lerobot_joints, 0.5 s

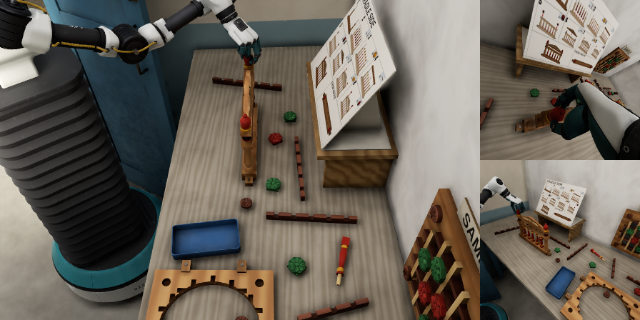R joints 53 -5 50 -38 -91 70, 637 -285 242, 0 0 -100, 32 -95 0, 27, tips 16 25 124, 24 66 125, 6 66 125, -10 41 66, -21 39 59. Torso joints 448. Base. Camera 13 -1303 1024, 33 60 -73, 84 -54 -6
{"j1.pos": 52.8, "j2.pos": -4.5, "j3.pos": 50.3, "j4.pos": -38.3, "j5.pos": -91.2, "j6.pos": 69.6, "grip.pos": 28, "thumb_x.pos": 15.6, "thumb_y.pos": 24.6, "thumb_z.pos": 124.2, "index_x.pos": 23.6, "index_y.pos": 66.3, "index_z.pos": 125.3, "middle_x.pos": 6.5, "middle_y.pos": 65.9, "middle_z.pos": 125.3, "ring_x.pos": -9.5, "ring_y.pos": 40.5, "ring_z.pos": 65.7, "little_x.pos": -21.1, "little_y.pos": 39.4, "little_z.pos": 59.1, "t1.pos": 447.9, "forward.pos": 0.0, "left.pos": 0.0, "turn_left.pos": 0.0}

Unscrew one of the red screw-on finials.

{"j1.pos": 42.2, "j2.pos": 4.5, "j3.pos": 76.1, "j4.pos": -2.3, "j5.pos": -81.9, "j6.pos": 8.9, "grip.pos": 10, "thumb_x.pos": 15.4, "thumb_y.pos": 34.9, "thumb_z.pos": 122.4, "index_x.pos": 22.5, "index_y.pos": 58.4, "index_z.pos": 123.4, "middle_x.pos": 6.5, "middle_y.pos": 60.5, "middle_z.pos": 123.2, "ring_x.pos": -10.0, "ring_y.pos": 40.5, "ring_z.pos": 60.1, "little_x.pos": -20.2, "little_y.pos": 40.4, "little_z.pos": 55.0, "t1.pos": 447.9, "forward.pos": 0.0, "left.pos": 0.0, "turn_left.pos": 0.0}
